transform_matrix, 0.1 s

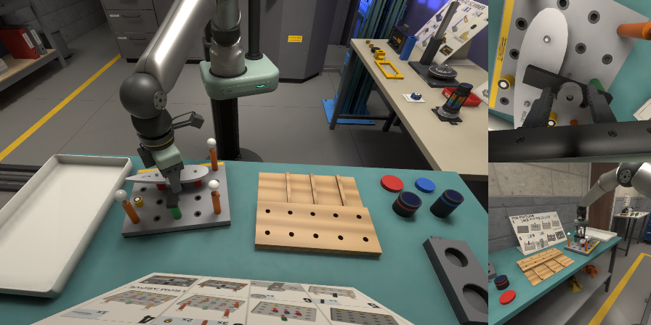R 627 -277 103, 1 0 -100, 95 31 0, 44. Base. Camera 1044 -209 538, -69 19 -70, 27 96 -1
matrix: -0.308 0.951 0.006 0.627 0.951 0.308 -0.002 -0.277 -0.004 0.005 -1.000 0.103; gripper: 0.044
base: 0.000 0.000 0.000

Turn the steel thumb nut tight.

matrix: -0.719 0.695 0.006 0.627 0.695 0.719 0.000 -0.277 -0.004 0.004 -1.000 0.102
